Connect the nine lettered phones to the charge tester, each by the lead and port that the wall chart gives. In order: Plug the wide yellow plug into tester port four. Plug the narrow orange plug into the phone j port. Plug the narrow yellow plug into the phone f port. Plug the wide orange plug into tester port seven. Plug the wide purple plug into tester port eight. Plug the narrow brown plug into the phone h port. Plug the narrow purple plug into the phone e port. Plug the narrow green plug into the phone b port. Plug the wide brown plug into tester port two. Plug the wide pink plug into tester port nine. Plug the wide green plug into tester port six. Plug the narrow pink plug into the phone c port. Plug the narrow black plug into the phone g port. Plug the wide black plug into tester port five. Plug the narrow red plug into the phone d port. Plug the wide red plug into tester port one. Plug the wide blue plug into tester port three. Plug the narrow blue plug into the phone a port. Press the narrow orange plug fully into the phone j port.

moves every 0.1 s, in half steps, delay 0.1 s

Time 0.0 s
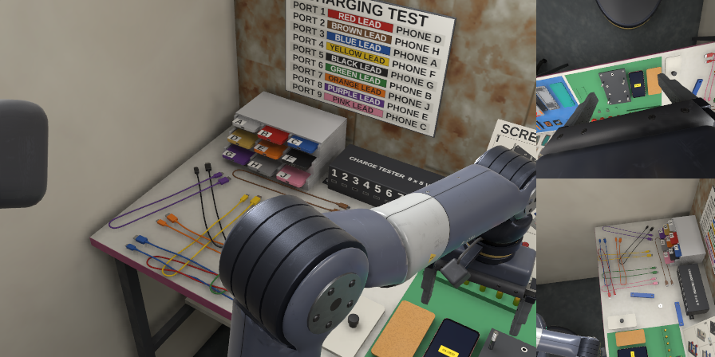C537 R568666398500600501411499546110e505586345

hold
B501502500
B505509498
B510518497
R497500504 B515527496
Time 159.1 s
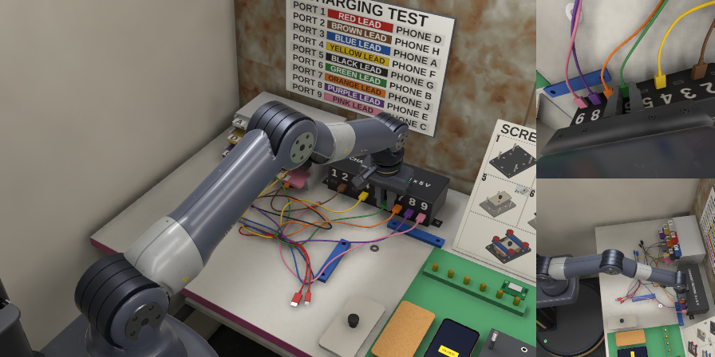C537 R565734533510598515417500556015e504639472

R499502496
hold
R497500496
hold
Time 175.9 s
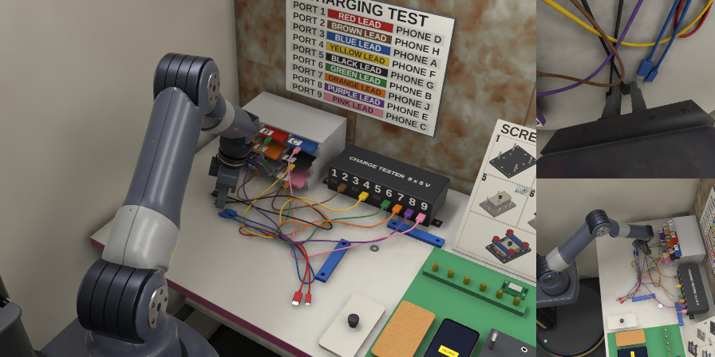C537 R467740544474597501495500400019e465623486

R500502498500500500481
hold
hold
hold
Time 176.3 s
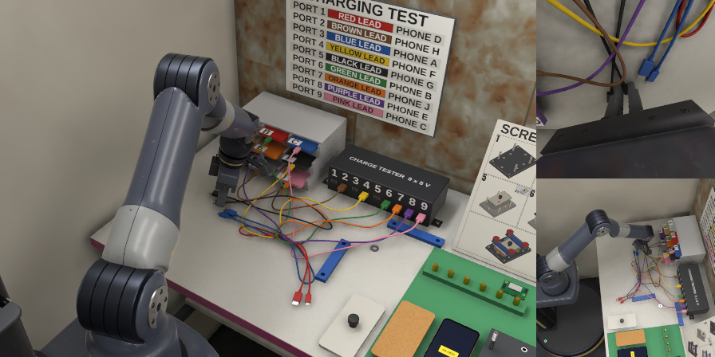C537 R467740545474597501495500400011e465623486

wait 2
R499482494
R495462493500504500500
R482438498500524500500
R468430498500544500500
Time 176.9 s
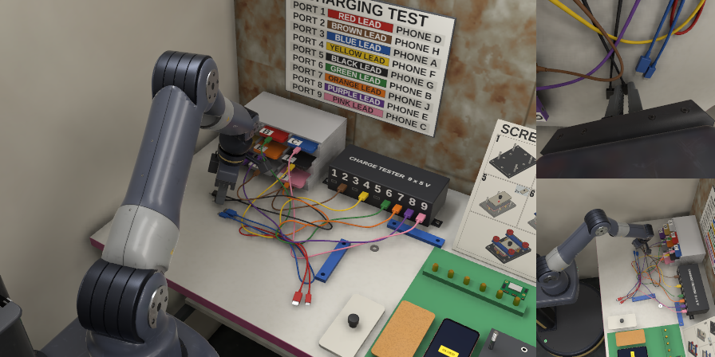C537 R466735544474597502491500400011e463618482

R450444497500556500500
R434468497500560500500
R432486499500560500500
R437492502502562500500
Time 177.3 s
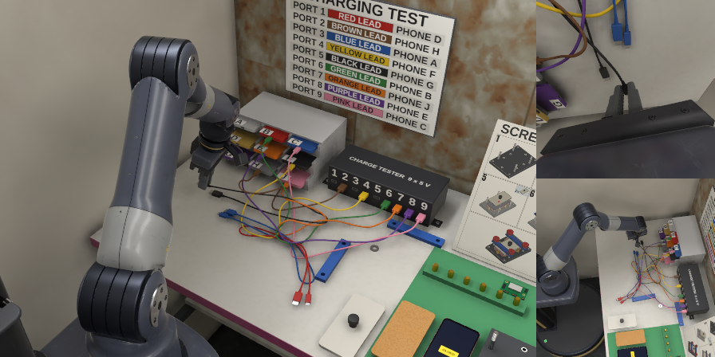C537 R454725544478597512451500413011e454609476

R455488518502562502500
R477482537500562502500
R506480547500562500500
R526482548500562500500
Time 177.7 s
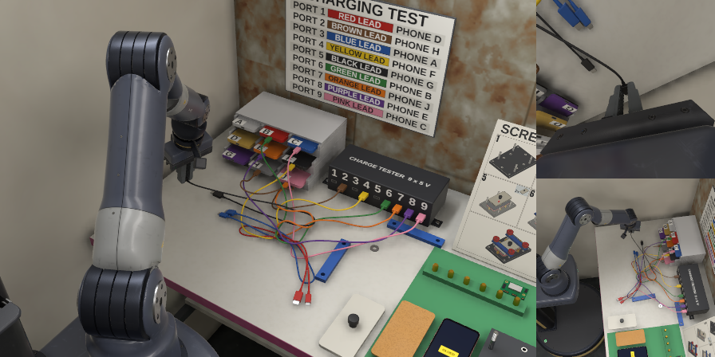C537 R446722550485597521417499444011e449608475

R540482546500562500500
R547482544500562500500
R549486545502562498500
R548492547502564498500
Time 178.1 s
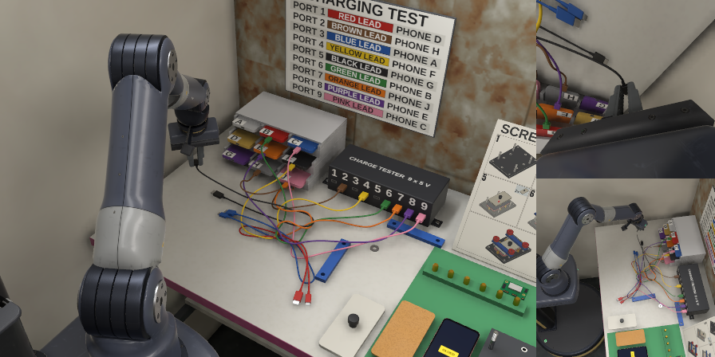C537 R455718561496597525401499488011e450611479

R548506547500562500500
R549522545500562500500
R538548535502560498500
R527566524502554498500
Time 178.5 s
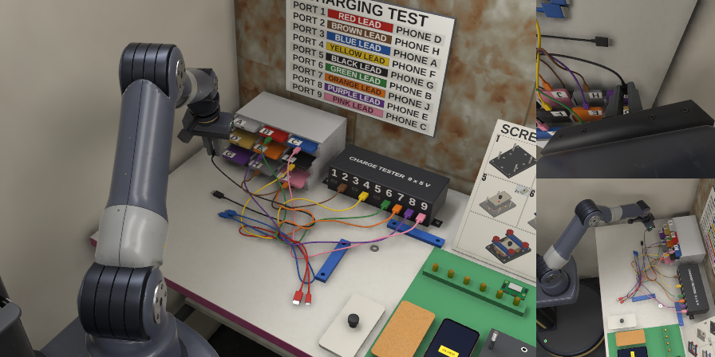C537 R465722571508597524406500535011e452621487

R518562516502536500500
R513542512502516500500
R507520505
R502506500500502500500
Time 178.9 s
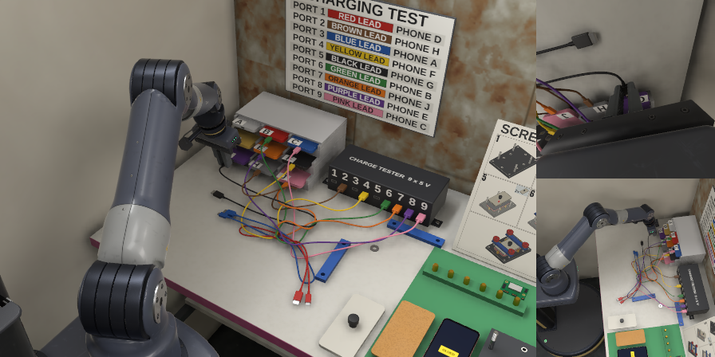C537 R469734575514597522416500555011e452629492

hold
hold
hold
hold
R502498502
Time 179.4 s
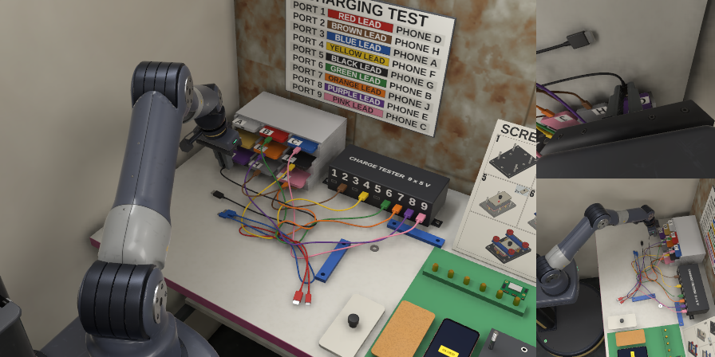C537 R469734575514597521417500555011e452630493

R503498504
R505498507
R507498507
R507498507
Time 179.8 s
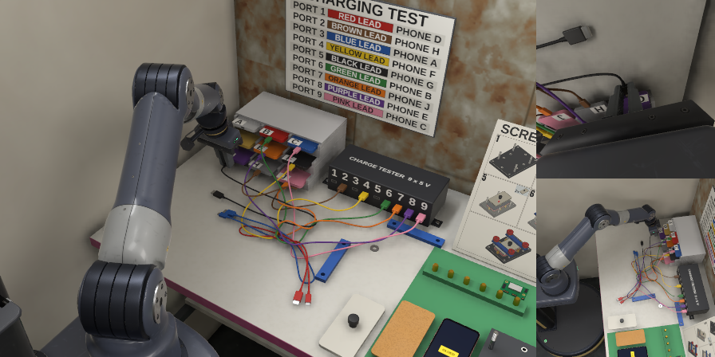C537 R470734577514597521417500555011e453631493

R509500507
R511500511502500498500
R510500513
hold
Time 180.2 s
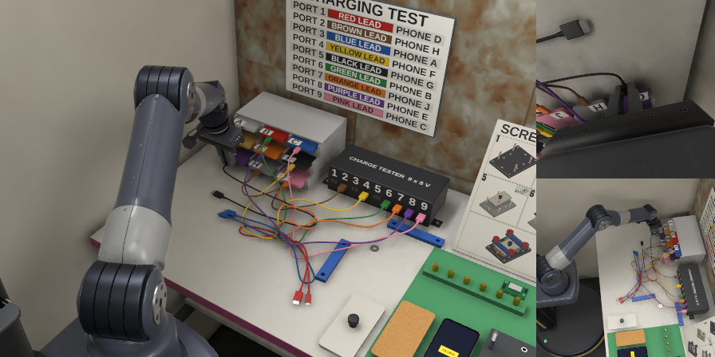C537 R471734578514597521417500555011e453633494

hold
R504500503
R500500498
hold
